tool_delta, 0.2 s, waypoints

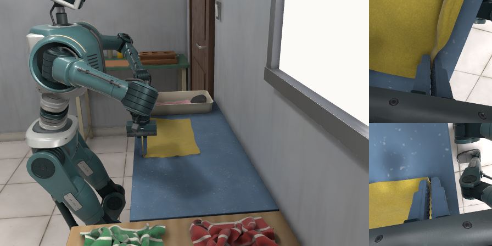R -169 604 1243, -1 100 0, -99 -1 -10, 5. L -198 604 1584, 1 100 0, -99 1 -11, 4. Base. Camera 1428, -1 37 93, 100 2 0

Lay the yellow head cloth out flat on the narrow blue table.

R500502504500500500509 L498502502500500500509 B500500500
